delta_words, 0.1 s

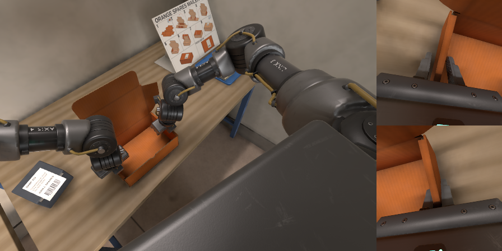R -114 661 448, -27 92 27, 71 0 71, 9. L -282 653 274, -27 93 25, 68 0 73, 32. Base. Camera 686, 0 82 57, 100 0 0

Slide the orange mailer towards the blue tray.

R left 2 down 9 away 1 tipaway 2 tipleft 2 close 2 L left 1 down 2 away 1 tipaway 0 B500500500
